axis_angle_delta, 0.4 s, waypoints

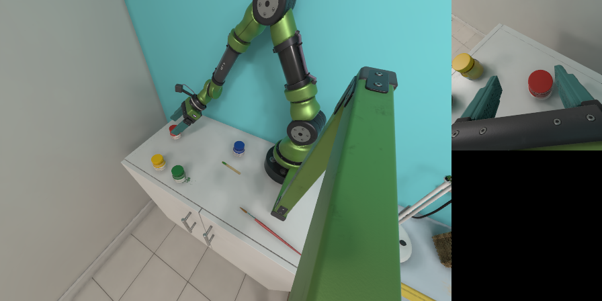R 467 97 86, 55 56 -62, 71 -71 0, 81. Camera 19 434 542, 33 -55 -77, -86 -51 0

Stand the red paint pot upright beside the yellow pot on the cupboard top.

position: 0.4 -1.4 -0.2; rotation: 0.05 -0.18 -0.98 1.6
